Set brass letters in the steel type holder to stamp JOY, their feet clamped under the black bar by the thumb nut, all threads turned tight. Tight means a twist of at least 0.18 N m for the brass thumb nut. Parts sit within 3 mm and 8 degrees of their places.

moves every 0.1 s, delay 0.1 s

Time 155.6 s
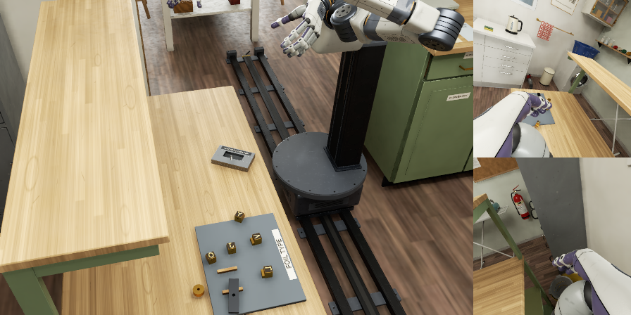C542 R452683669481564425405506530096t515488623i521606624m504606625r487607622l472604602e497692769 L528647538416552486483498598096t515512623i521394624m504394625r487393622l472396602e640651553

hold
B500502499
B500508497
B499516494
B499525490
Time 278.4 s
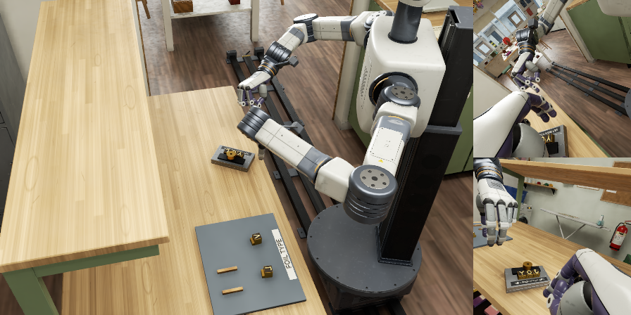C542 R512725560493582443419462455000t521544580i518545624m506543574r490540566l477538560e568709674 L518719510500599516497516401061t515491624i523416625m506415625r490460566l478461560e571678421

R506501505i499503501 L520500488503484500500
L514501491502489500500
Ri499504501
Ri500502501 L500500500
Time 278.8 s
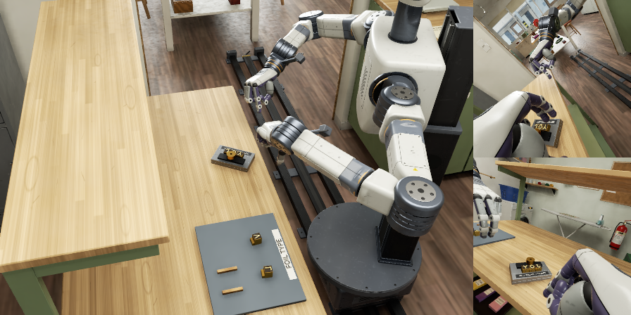C542 R517725563494582443419462455000t521544580i518546624m506543574r490540566l477538560e572708677 L527719505495598520523521405061t515491624i523416625m506415625r490460566l478461560e591680416

hold
R500500500
hold
hold
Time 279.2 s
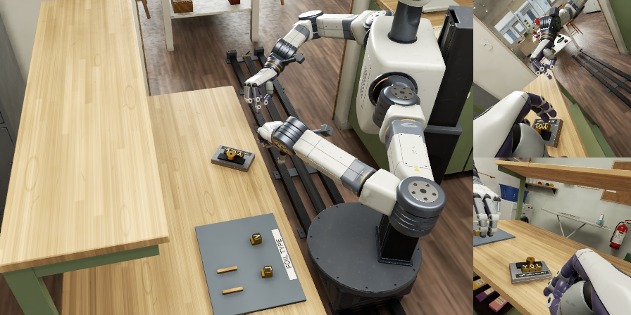C542 R517725563494582443419463455000t521544580i518548624m506543574r490540566l477538560e572708677 L527719505495598520523521405061t515491624i523416625m506415625r490460566l478461560e591680416

L501500499
hold
hold
hold
hold
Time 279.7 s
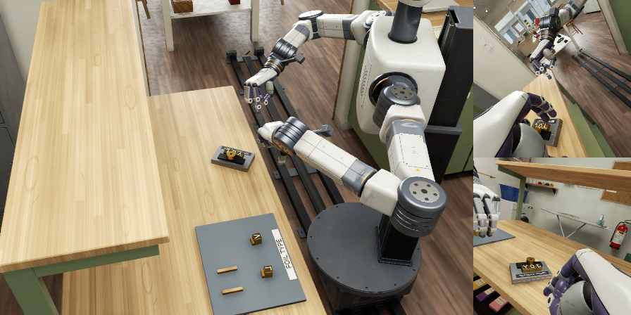C542 R517725563494582443419463455000t521544580i518548625m506543574r490540566l477538560e572708677 L527719505495598520523521405061t515491624i523416625m506415625r490460566l478461560e591680416

hold
hold
hold
hold
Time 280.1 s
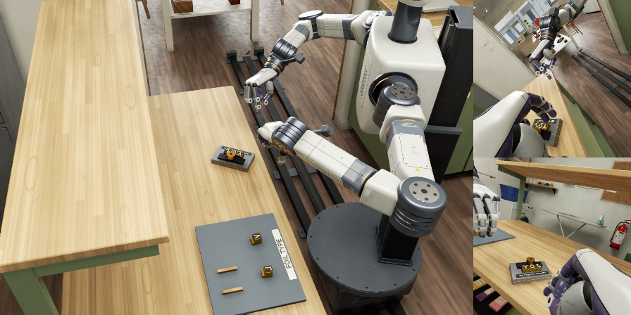C542 R517725563494582443419463455000t521544580i518548625m506543574r490540566l477538560e572708677 L527719505495598520523521405061t515491624i523416625m506415625r490460566l478461560e591680416

hold
hold
hold
hold
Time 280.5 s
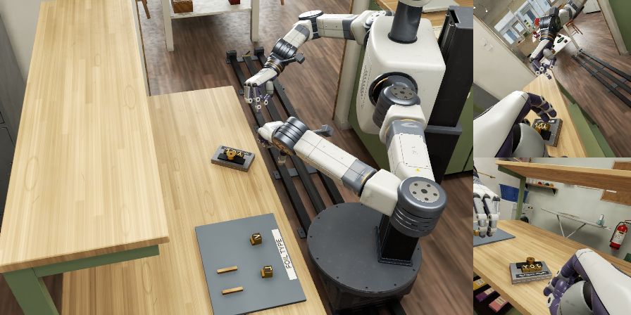C542 R517725563494582443419463455000t521544580i518548625m506543574r490540566l477538560e572708677 L527719505495598520523521405061t515491624i523416625m506415625r490460566l478461560e591680416

done
